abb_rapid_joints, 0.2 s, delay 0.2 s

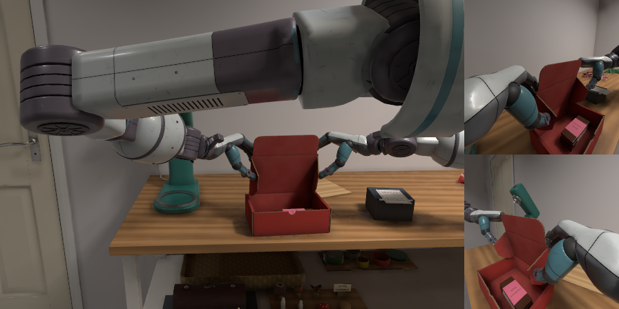R joints 64 36 -80 115 21 -29 76, 579 168 180, 5 66 -75, 80 43 43, 49, tips 21 24 153, 30 93 155, 6 92 155. L joints 27 84 -43 108 165 -24 -65, 564 363 181, 14 -65 -75, -85 31 -42, 44, tips 22 -26 153, 30 -92 154, 6 -89 154. Torso joints 563. Base. Camera -494 439 506, 97 -1 -26, -1 -100 -1
T_ROB_R: MoveAbsJ [64.0,35.7,-79.6,114.6,20.6,-29.0,75.9], vmax, fine, tool0;
T_ROB_R: g_MoveTo 48.7;
T_ROB_R: Set_thumb [21.2,23.5,153.1];
T_ROB_R: Set_index [29.8,92.9,154.6];
T_ROB_R: Set_middle [6.0,92.5,154.6];
T_ROB_L: MoveAbsJ [27.0,84.4,-43.2,107.7,164.9,-23.7,-64.5], vmax, fine, tool0;
T_ROB_L: g_MoveTo 43.9;
T_ROB_L: Set_thumb [21.7,-26.1,152.6];
T_ROB_L: Set_index [30.0,-91.7,154.4];
T_ROB_L: Set_middle [6.0,-89.1,153.9];
Set_torso [562.5];
Set_base [0.0,0.0,0.0];

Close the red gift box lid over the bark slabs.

T_ROB_R: MoveAbsJ [60.9,35.8,-78.8,115.5,14.2,-28.6,76.8], vmax, fine, tool0;
T_ROB_R: g_MoveTo 47.1;
T_ROB_R: Set_thumb [21.4,23.9,153.6];
T_ROB_R: Set_index [29.8,90.8,154.6];
T_ROB_R: Set_middle [6.0,91.9,154.7];
T_ROB_L: MoveAbsJ [5.6,81.6,-21.5,108.5,163.3,-23.9,-68.2], vmax, fine, tool0;
T_ROB_L: Set_thumb [21.7,-25.6,153.1];
T_ROB_L: Set_index [30.0,-90.4,154.3];
T_ROB_L: Set_middle [6.0,-88.4,154.0];
Set_base [-0.2,-0.1,0.0];
